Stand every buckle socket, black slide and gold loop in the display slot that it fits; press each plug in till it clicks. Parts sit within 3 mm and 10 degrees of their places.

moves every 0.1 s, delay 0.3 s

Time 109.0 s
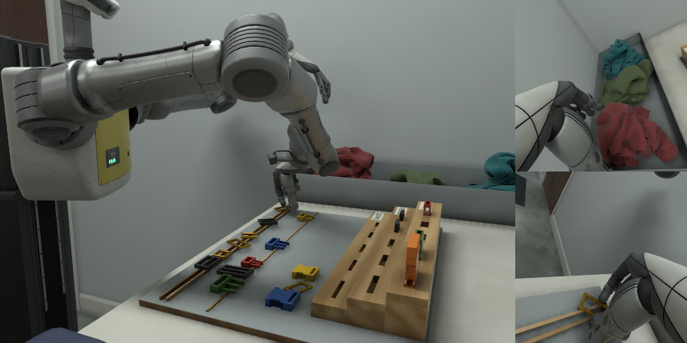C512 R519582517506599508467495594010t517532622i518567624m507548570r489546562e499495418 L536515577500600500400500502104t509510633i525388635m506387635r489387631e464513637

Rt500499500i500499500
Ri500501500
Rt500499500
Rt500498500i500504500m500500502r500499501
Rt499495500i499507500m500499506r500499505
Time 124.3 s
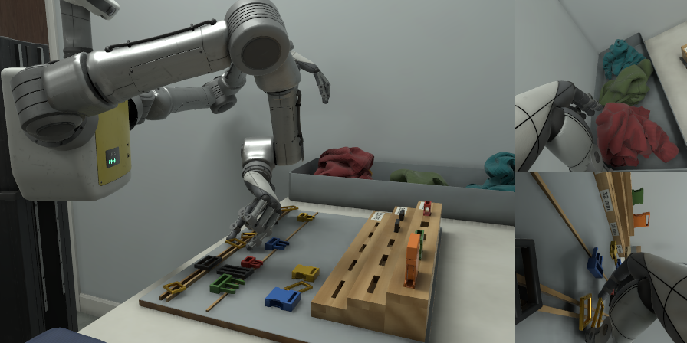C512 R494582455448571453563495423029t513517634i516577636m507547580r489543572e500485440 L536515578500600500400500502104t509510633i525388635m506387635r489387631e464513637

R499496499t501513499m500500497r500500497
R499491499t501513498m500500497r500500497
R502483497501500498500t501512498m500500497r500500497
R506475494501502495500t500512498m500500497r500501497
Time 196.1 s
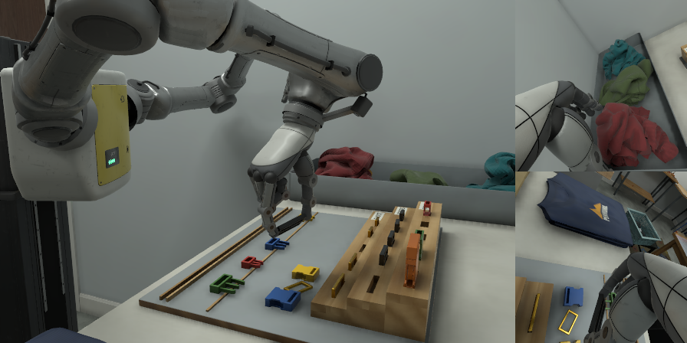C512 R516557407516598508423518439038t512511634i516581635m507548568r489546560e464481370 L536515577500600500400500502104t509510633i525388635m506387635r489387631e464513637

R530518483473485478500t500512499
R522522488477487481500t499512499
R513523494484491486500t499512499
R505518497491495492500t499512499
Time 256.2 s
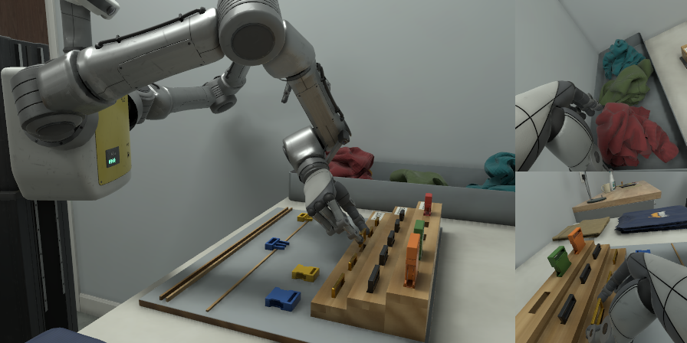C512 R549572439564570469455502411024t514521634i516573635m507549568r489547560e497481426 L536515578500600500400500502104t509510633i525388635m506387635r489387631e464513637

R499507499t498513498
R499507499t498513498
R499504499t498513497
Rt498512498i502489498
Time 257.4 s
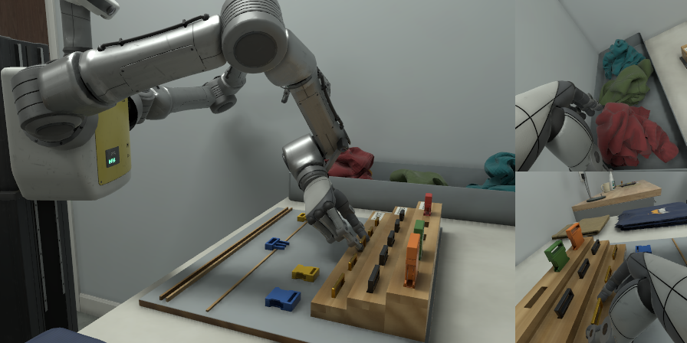C512 R549576439565569469455502411025t514521634i516574636m507549568r489547560e498484427 L536515578500600500400500502104t509510633i525388635m506387635r489387631e464513637

Rt499496500i500502500
Rt499492500i500509499m500499504r500498503
Rt498489500i500513500m500499506r500497507
Rt498488500i500508500m500500506r500497507
Rt498490500m500500507r500498507
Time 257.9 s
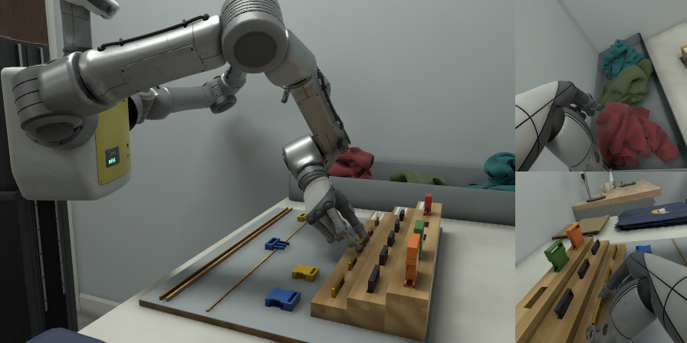C512 R549576439565569469455502411026t514520634i516577635m507549568r489547560e498484427 L536515578500600500400500502104t509510633i525388635m506387635r489387631e464513637

Rt499492500i500499500m500500506
Ri500499500m500499505r500500503
R499500500
R497499501r500500501
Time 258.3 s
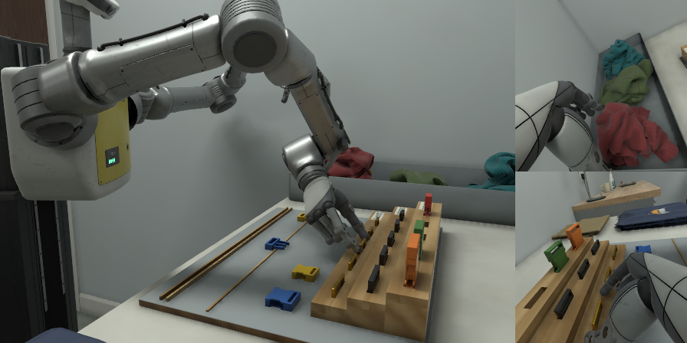C512 R548576439565569469455502411039t512513634i516587635m507548575r489544568e498484427 L535515578500600500400500502104t509510633i525388635m506387635r489387631e464513637

R493495502t499497500
R489488503t500499501
R489480500501497501500t501504500
R490476495502492504500t501506500
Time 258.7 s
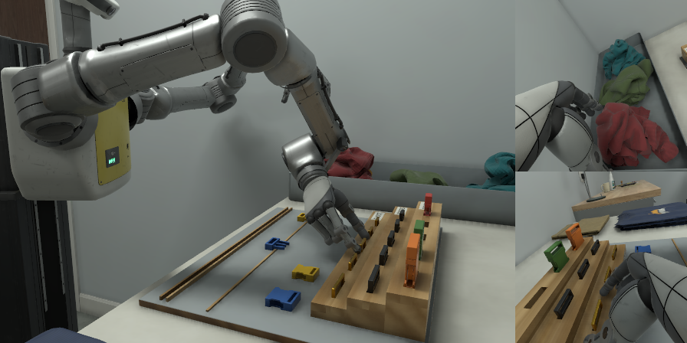C512 R548576439565570469455502411042t512509634i516586635m507547580r489543571e498484427 L536515578500600500400500502104t509510633i525388635m506387635r489387631e464513637

R491479490503479510500t501507500
R491486488503467516500t501505500
R491491487502461520500
R490493488500460521500e468479454
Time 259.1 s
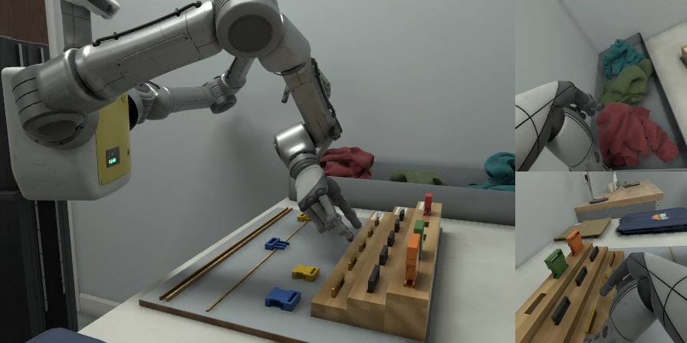C512 R544569440564572473460502408040t512511634i516586635m507547580r489543571e495477424 L536515578500600500400500502104t509510633i525388635m506387635r489387631e464513637

R490494488497460520500e468482459
R490495489494460519500e469487463
R489498489491460518500
R488499490489460517500e476503467
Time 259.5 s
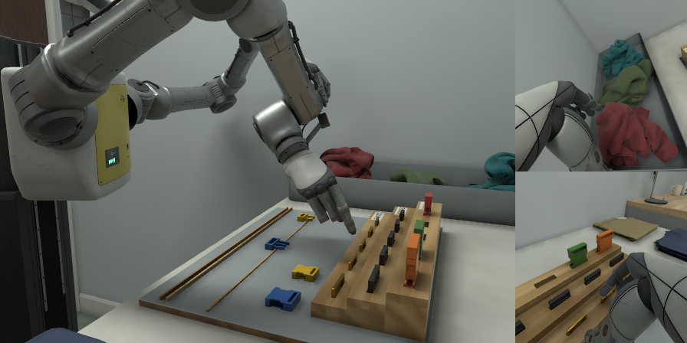C512 R540565436548587505512500401035t513515634i516586635m507547580r489543571e483466404 L535515577500600500400500502104t509510633i525388635m506387635r489387631e464513637

R487501491486460515500e481505472
R487502491484459513500e485503480
R487504492482460510500e487506481
R486504493481460508500
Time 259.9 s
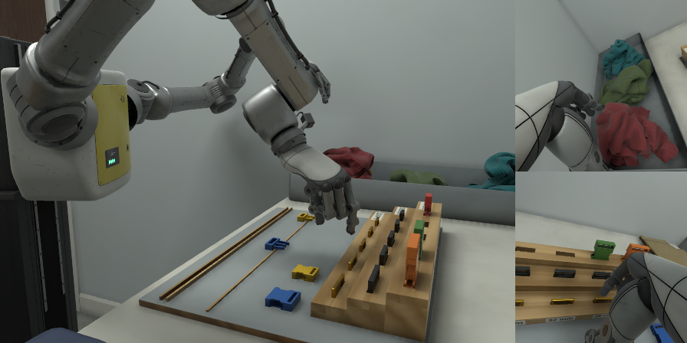C512 R535565432517598513565499424035t513516634i516586635m507547580r489543571e471462390 L535515578500600500400500502104t509510633i525388635m506387635r489387631e464513637

R484506493480460505500e490505487
R484506494480460502500e489507485
R484508494480460498500e489508485
R485509494481460495500e486513480
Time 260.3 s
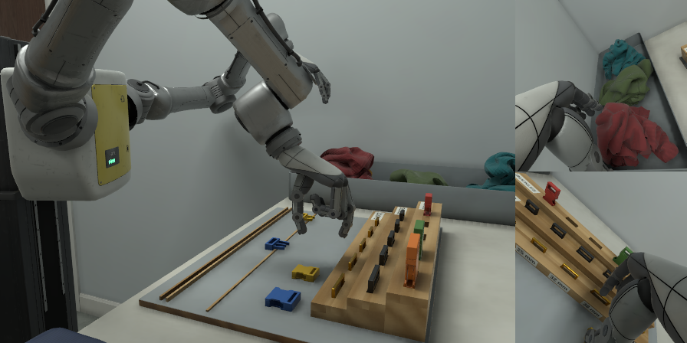C512 R529567428500600491596498474035t513516634i516586635m507547580r489543571e465464381 L536515577500600500400500502104t509510633i525388635m506387635r489387631e464513637

R485509494482460493500e481520474
R485510494483461490500e474529467
R487511494485460487500e466536463
R489511494487461485500e461536464
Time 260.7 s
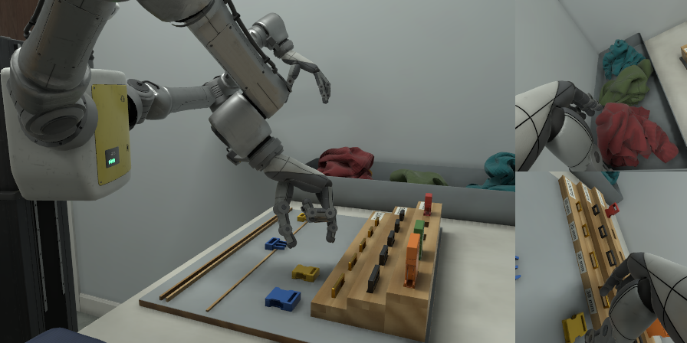C512 R523570425516593466594496533035t513516634i516586635m507547580r489543571e460467374 L536515578500600500400500502104t509510633i525388635m506387635r489387631e464513637

R491510494490469487500e466531472
R494508496494478490500e474524481
R497505498498488495500e486514491
hold
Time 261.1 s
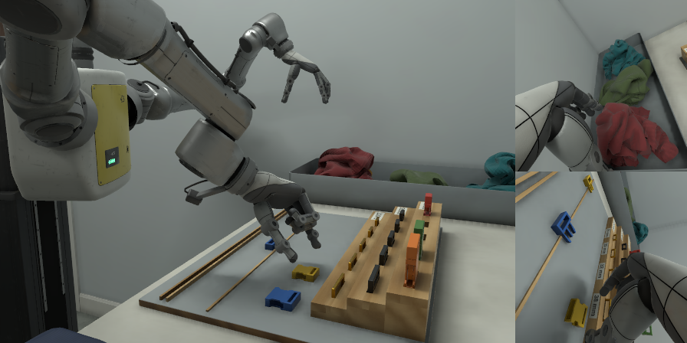C512 R520574422552578465560496580035t513516634i516586635m507547580r489543571e446480359 L535515577500600500400500502104t509510633i525388635m506387635r489387631e464513637

hold
hold
hold
hold
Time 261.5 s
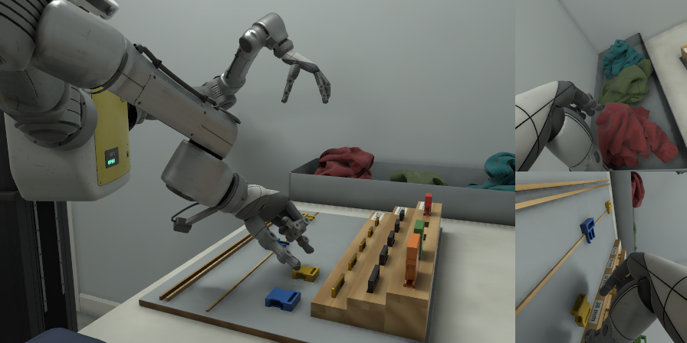C512 R519576421566571474541496591035t513516634i516586635m507547580r489543571e439486354 L536515577500600500400500502104t509510633i525388635m506387635r489387631e464513637

R499498501
R500498501
hold
hold
hold
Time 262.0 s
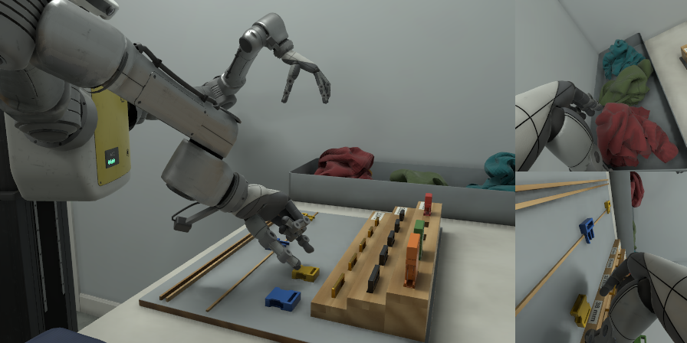C512 R519575422565571474541496591035t513516634i516586635m507547580r489543571e439486354 L536515577500600500400500502104t509510633i525388635m506387635r489387631e464513637

R499508501i500497500e505511498
R499516501500500499500t500502500e505522495
R499517500e503525495
R498512500t499500500i500498500e501518496
R498506500t500505499i501493499m500500499r500500499e501510498
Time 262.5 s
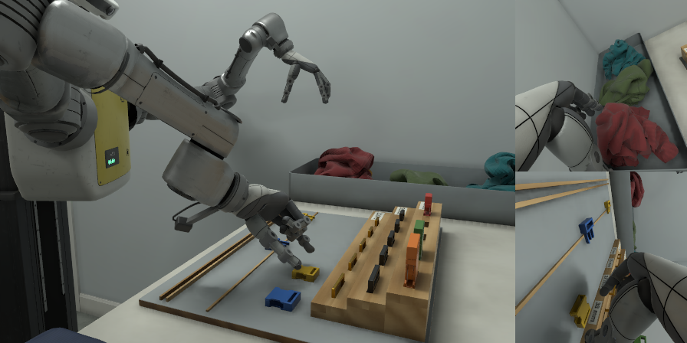C512 R519577422565571474542496591035t513516634i516586635m507547580r489543571e439488354 L535515577500600500400500502104t509510633i525388635m506387635r489387631e464513637

Rt500501500i500501500m500500501r500500501e501506500
Ri500502500
R500499500500500500500m500500501r500500501
Rt500501500
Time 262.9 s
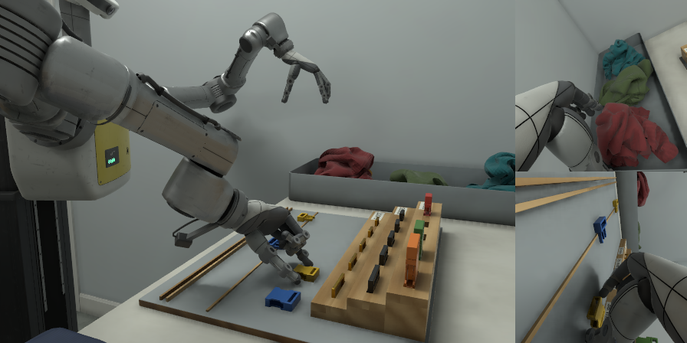C512 R519582422566571474542495591031t513517634i516581635m507547580r489543571e440495352 L536515577500600500400500502104t509510633i525388635m506387635r489387631e464513637

hold
Rt500502500i500499500
Rt501505500i500495500
hold
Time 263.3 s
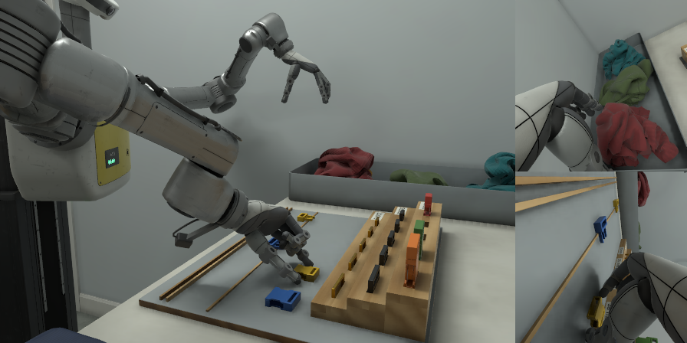C512 R519582422566570473542496591031t513518634i516583635m507547581r489543572e439495352 L536515577500600500400500502104t509510633i525388635m506387635r489387631e464513637

Ri500495500
Rt501504500i500496500
Ri500496500
Rt501504500i500496500
Rt501505500i500496500
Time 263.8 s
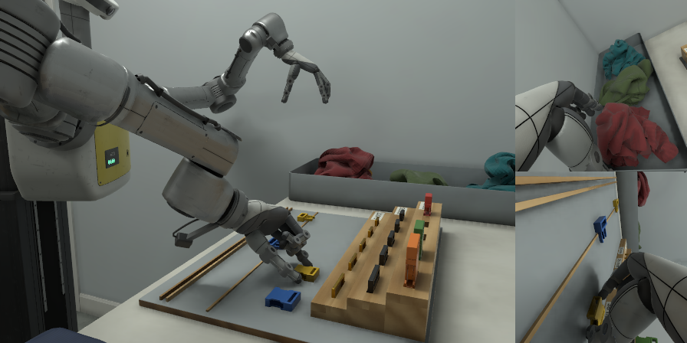C512 R519582422566570473542496591026t514521634i516578635m507547581r489543572e439495352 L535515577500600500400500502104t509510633i525388635m506387635r489387631e464513637

Rt501505500i500496500
Rt501506500i500495500
Rt501506500i500495500
Rt501503500i499500500
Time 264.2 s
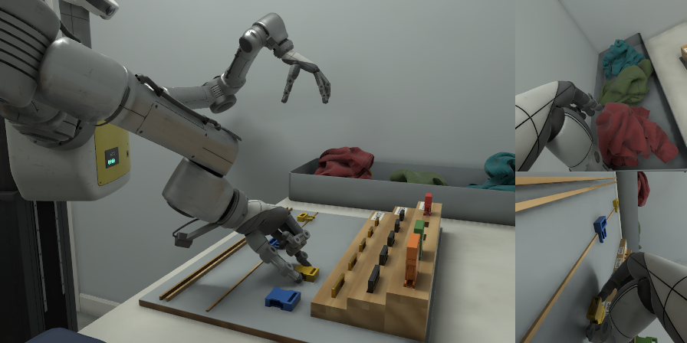C512 R519582422566570473542496591021t514523634i517573635m507547581r489543572e439495352 L535515577500600500400500502104t509510633i525388635m506387635r489387631e464513637

Rt501510498i501494498m500500499r500500499
Rt502517496i502486496m500500497r500500497
R500498501t502523494i503481494m500500496
R503486502500501500500t502522494r500500497
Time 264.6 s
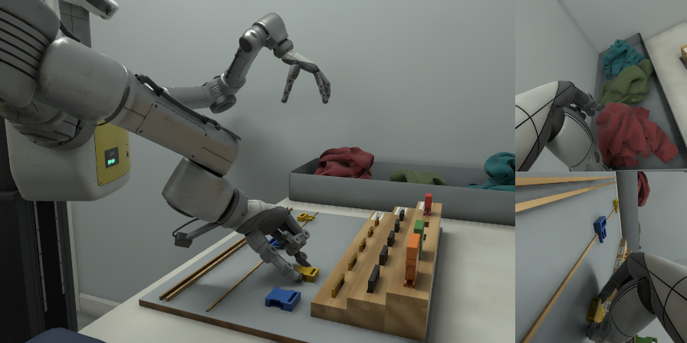C512 R519582422566570473542496591020t514523635i516571636m507547581r489543572e439495352 L535515577500600500400500502104t509510633i525388635m506387635r489387631e464513637

R507473504501504501500t501518495i502484495m500500497r500500497
R512468506505517507500t500511498i501490498m500500497r500500497
R518470508509530512500t500509498i501492498m500500497r500500497
R522474510512536514500t500510498i501490497m500500497r500501497
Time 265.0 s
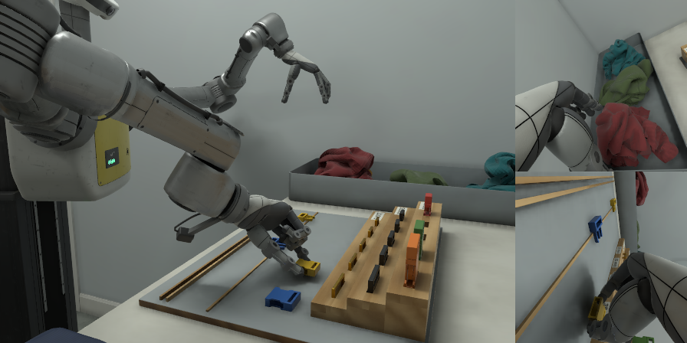C512 R520579422565571472543496590015t515527634i517569635m507547577r489543568e439494352 L536515577500600500400500502104t509510633i525388635m506387635r489387631e464513637

R525476510513538513500t500512497i502488496m500500497r500501497e544489525
R526478510515538511500t500514497i502486496m500500497r500501497e541491525
R528478510517537509500t501517496i503484495m500500497r500501497e537493526
R529481510518537506500t501519496i503483495m500500497
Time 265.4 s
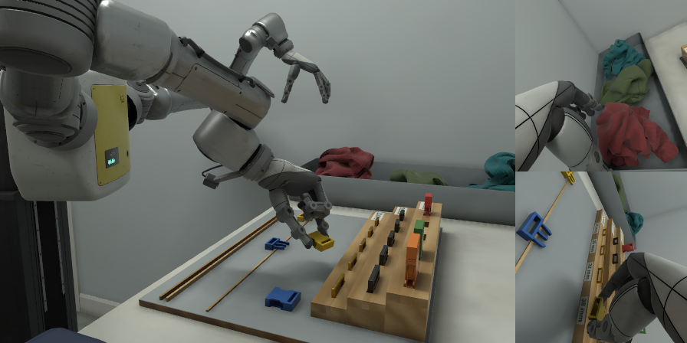C512 R527568425537584461577495564016t515526634i516570635m507547573r489544564e449489358 L536515577500600500400500502104t509510633i525388635m506387635r489387631e464513637

R530482510518537503500t501521495i503481494m500501498r500501499
R531485509518537500500t501520495m500501498r500502499
R531486509518537498500t501520495m500501499
R530488509517536495500t501520495
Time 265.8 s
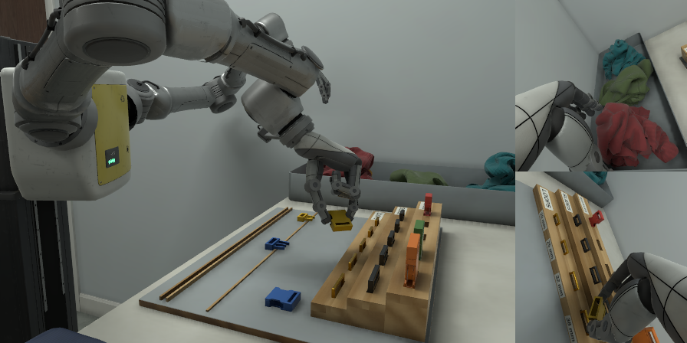C512 R538560430506596473599497513015t515527634i517569635m507547569r489545561e464485368 L536515577500600500400500502104t509510633i525388635m506387635r489387631e464513637

R528490509517536493500t501520495
R528492510516537490500t501520495
R527494510514537488500t501520495
R526496511513537486500t501520495
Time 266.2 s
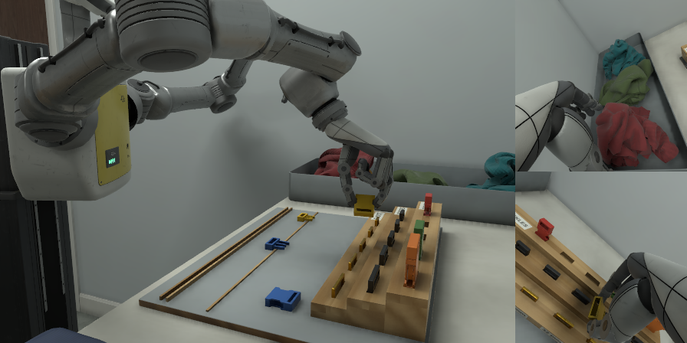C512 R551555435501600498591498460016t515527634i517569635m507548568r489547560e474487377 L536515577500600500400500502104t509510633i525388635m506387635r489387631e464513637

R524499511511538484500t501520495
R522502511509538483500t501520495
R521504511507538482500t501520495
R519506511504538481500t501520495
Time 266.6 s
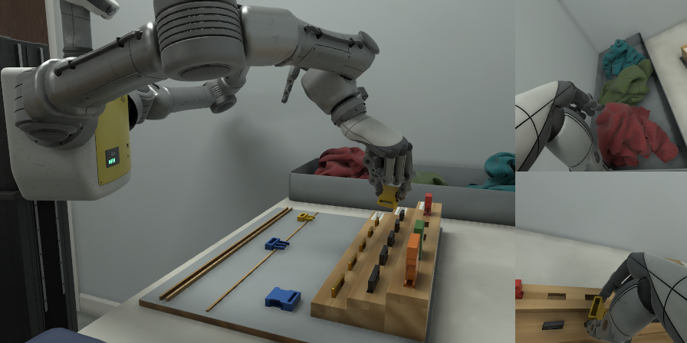C512 R563552441521597514557500418016t515527634i517569635m507548568r489547560e483490386 L536515578500600500400500502104t509510633i525388635m506387635r489387631e464513637

R516508511501539480500t501519495
R513512511498539480500t501519495e526516560
R510515510496537481500t501520495e522511566
R507515507496528486500t501520495e515506558
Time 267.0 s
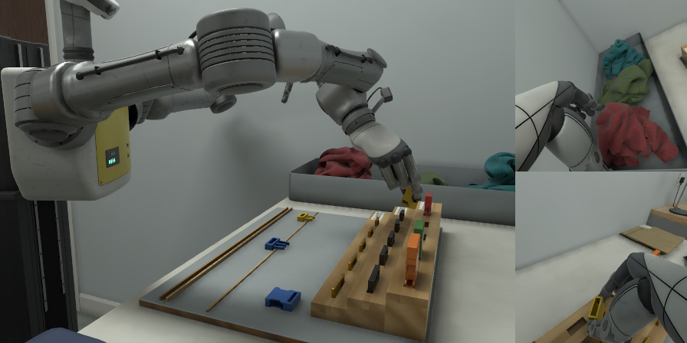C512 R574554445550586503504501400016t515527634i517569635m507548568r489547560e493495401 L536515578500600500400500502104t509510633i525388635m506387635r489387631e464513637

R504514504497517491500t501520495
R501509500498508496500t501520495
Rt501520495
Rt500513497i502486496
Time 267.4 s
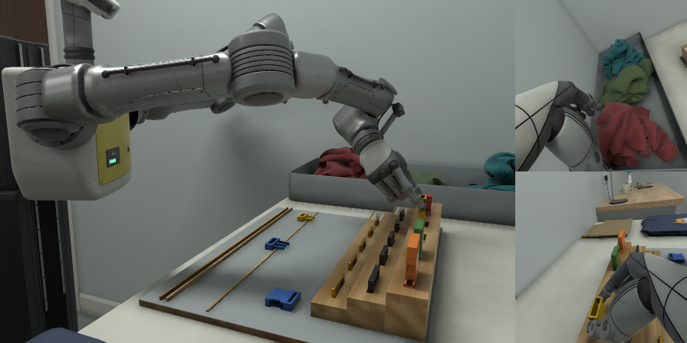C512 R579560448563572472459501409016t515527634i517569635m507548568r489547560e502499425 L536515578500600500400500502104t509510633i525388635m506387635r489387631e464513637

Rt499508498i501491498
R499499500501499500500t499508498
R502499499503499503500t499509498
R503499497504499506500t499509498
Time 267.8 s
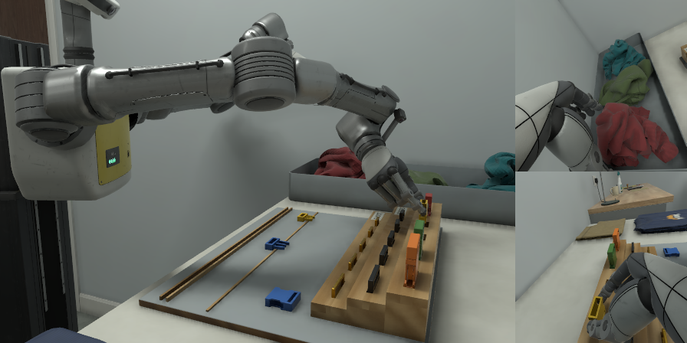C512 R579562448563571469455501411016t515527634i517570635m507548568r489547560e502501430 L536515577500600500400500502104t509510633i525388635m506387635r489387631e464513637

R502500497504500505500t499509498
R500502498t499509498
R499504499t499509498
R499505500t499509498
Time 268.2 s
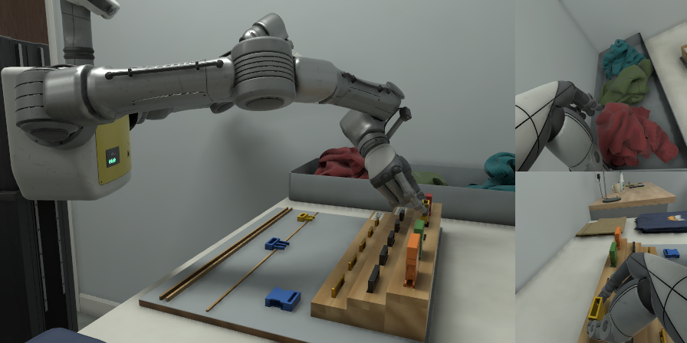C512 R580562447560575472455502410017t515526634i517570635m507548568r489547560e502501430 L536515578500600500400500502104t509510633i525388635m506387635r489387631e464513637

R499507500t499509498
R499509500t499510498i501489497
R499508499t499511498i502487496
Rt499508498i501490497
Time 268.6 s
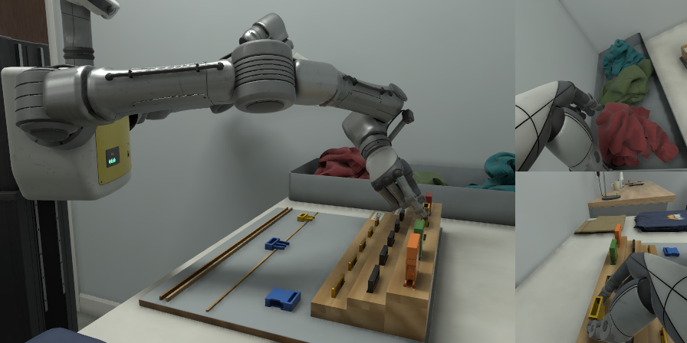C512 R580564447559576473455503411016t515527634i517570636m507548568r489547560e503502430 L535515578500600500400500502104t509510633i525388635m506387635r489387631e464513637

Rt499509498
Rt499511498i501489497
Rt499507499i501493499
Rt500502500i501498500
